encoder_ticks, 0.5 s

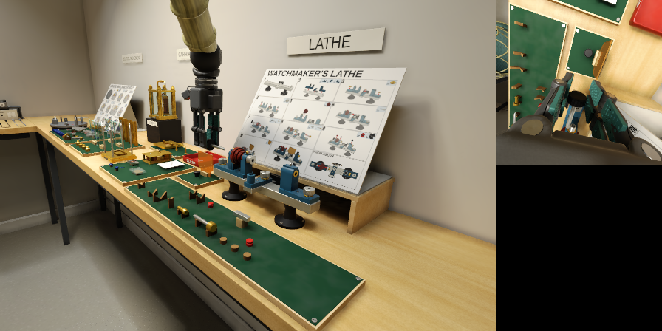R joints 126 -10 26 74 -19 -55 129, 843 113 134, -1 0 -100, 100 -8 -1, 31. Torso joints 688. Base. Camera 312 -523 305, 72 63 -29, 67 -74 3
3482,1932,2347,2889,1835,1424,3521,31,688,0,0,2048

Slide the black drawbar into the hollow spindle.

3462,1925,2339,2863,1835,1425,3515,1,688,0,0,2048
